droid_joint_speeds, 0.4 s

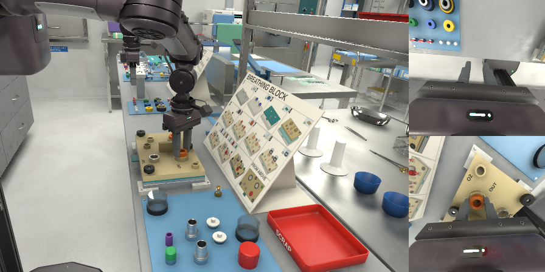R joints 88 21 -110 90 -69 -2 32, 471 -72 929, 0 0 -100, -81 -59 0, 32. L joints 118 85 -125 118 -82 -2 -58, 368 389 1021, 0 0 -100, 0 -100 0, 27. Torso joints 835. Base. Camera 297 -837 1321, 27 87 -40, 96 -28 6

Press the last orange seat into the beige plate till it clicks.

[0.04, 0.02, 0.02, 0.04, -0.04, 0.03, -0.02, 1.00, 0.00, 0.00, 0.00, 0.00, 0.00, 0.00, 0.00, 0.76, 0.001, 0.000, 0.000, 0.000]
